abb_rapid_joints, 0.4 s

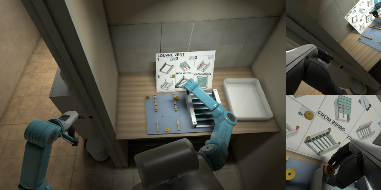R joints 52 59 -26 92 32 -93 63, 558 -521 94, 0 -1 -100, 59 -81 0, 24, tips 11 27 124, 21 66 125, 4 66 125. L joints 140 44 -65 85 108 -106 20, 434 217 509, 0 0 -100, -82 57 0, 96, tips 15 12 123, 21 -106 124, 4 -106 125. Torso joints 225. Base. Camera 1 135 1216, 51 -26 -82, -51 -86 -4
T_ROB_R: MoveAbsJ [52.0,59.3,-26.5,92.4,32.0,-92.7,63.5], vmax, fine, tool0;
T_ROB_R: g_MoveTo 24.4;
T_ROB_R: Set_thumb [10.5,26.7,123.9];
T_ROB_R: Set_index [21.5,66.4,125.1];
T_ROB_R: Set_middle [3.9,65.8,124.8];
T_ROB_L: MoveAbsJ [140.5,44.0,-64.8,84.8,108.4,-105.9,19.9], vmax, fine, tool0;
T_ROB_L: g_MoveTo 96.0;
T_ROB_L: Set_thumb [15.2,12.0,123.1];
T_ROB_L: Set_index [21.2,-105.7,124.2];
T_ROB_L: Set_middle [4.1,-106.2,125.3];
Set_torso [225.2];
Set_base [0.0,0.0,0.0];

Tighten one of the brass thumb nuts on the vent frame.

T_ROB_R: MoveAbsJ [44.7,69.7,-21.7,86.4,66.7,-65.3,8.8], vmax, fine, tool0;
T_ROB_R: g_MoveTo 28.0;
T_ROB_R: Set_thumb [12.9,24.8,123.8];
T_ROB_R: Set_index [21.4,68.1,125.1];
T_ROB_R: Set_middle [3.9,68.3,124.9];
T_ROB_L: MoveAbsJ [140.3,44.1,-64.8,85.0,108.3,-105.8,19.9], vmax, fine, tool0;
Set_torso [226.4];
Set_base [0.1,0.0,0.0];
